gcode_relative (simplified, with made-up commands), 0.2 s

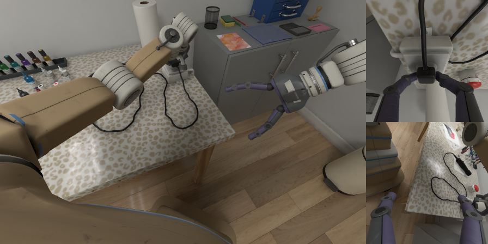R 424 -16 146, -20 68 -70, 51 69 52, 126, tips 0 -74 146, 0 74 147. L 677 311 73, 43 39 -81, -70 71 -3, 28, tips 0 22 145, 0 -23 146. Camera 109 29 474, 54 23 -81, 39 -92 0

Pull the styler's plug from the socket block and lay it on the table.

T1 G91 G1 X-1.6 Y-0.3 Z0.8
T2 G91 G1 X-12.5 Y-7.2 Z17.1 A0.3 B-0.1 C0.2 S13.3
T2 M100 (thumb) 0.0 -1.1 -1.6
T2 M100 (index) 0.0 1.0 -1.5
